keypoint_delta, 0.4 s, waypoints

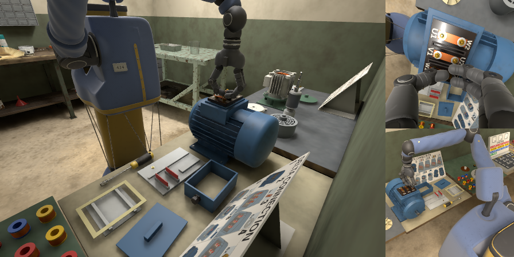R 136 269 718, -1 100 0, 87 1 -49, 0, tips 0 -13 159, 15 7 158, -15 12 160. Camera 534, 1 51 86, 100 -2 0

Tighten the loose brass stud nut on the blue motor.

R494497502491500485511500514t500497500i500507501m500504500
